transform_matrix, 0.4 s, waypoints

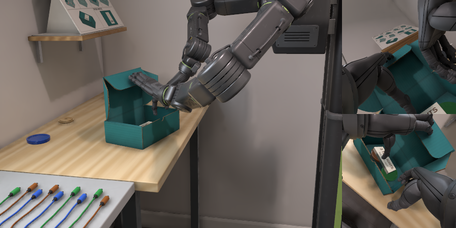R 424 20 870, -12 -2 -99, 99 9 -13, 60, tips 12 3 104, 17 75 105, 3 76 105, -11 76 102, -23 78 91. L 522 86 911, 67 -44 -60, -54 26 -80, 81, tips 12 31 89, 18 -110 90, 3 -114 89, -10 -113 86, -26 -105 70. Base. Camera 110 1321 1221, 24 -93 -28, -97 -24 -3
right matrix: -0.091 0.988 -0.124 0.424 0.996 0.090 -0.018 0.020 -0.007 -0.125 -0.992 0.870; gripper: 0.060; thumb: 0.012 0.003 0.104; index: 0.017 0.075 0.105; middle: 0.003 0.076 0.105; ring: -0.011 0.076 0.102; little: -0.023 0.078 0.091
left matrix: -0.505 -0.538 0.675 0.522 -0.861 0.262 -0.436 0.086 0.057 -0.801 -0.596 0.911; gripper: 0.081; thumb: 0.012 0.031 0.089; index: 0.018 -0.110 0.090; middle: 0.003 -0.114 0.089; ring: -0.010 -0.113 0.086; little: -0.026 -0.105 0.070
base: 0.000 0.000 0.000

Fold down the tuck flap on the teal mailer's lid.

right matrix: -0.090 0.986 -0.141 0.425 0.996 0.089 -0.017 0.019 -0.004 -0.142 -0.990 0.865; gripper: 0.062; thumb: 0.012 0.002 0.104; middle: 0.004 0.081 0.106; ring: -0.011 0.075 0.102
left matrix: -0.499 -0.545 0.674 0.523 -0.865 0.261 -0.429 0.086 0.057 -0.797 -0.602 0.907; thumb: 0.013 0.031 0.089; middle: 0.003 -0.105 0.094; ring: -0.010 -0.108 0.090; little: -0.027 -0.105 0.069
